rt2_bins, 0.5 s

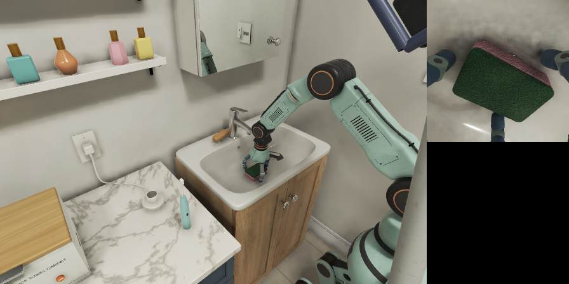R 516 -6 727, 10 -6 -99, 2 100 -6, 100, tips 0 -58 147, 50 29 147, -50 29 147. Camera -80 689 1487, 67 -49 -55, -61 -79 -3

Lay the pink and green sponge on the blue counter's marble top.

0 128 128 128 128 128 128 118 128 138 128 120 123 128 136 123 128
